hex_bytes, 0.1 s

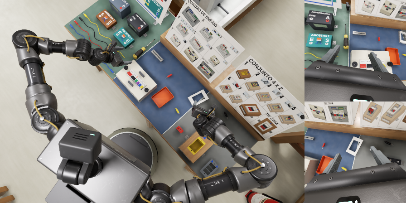R 285 1135 215, 23 77 60, 91 4 -41, 90. L -157 1124 517, 60 71 37, 53 0 -85, 90. Base. Camera 2184, 0 98 21, 100 0 0

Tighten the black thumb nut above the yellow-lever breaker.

80E8907D888D84C71D2838008008008008008002DC800800800
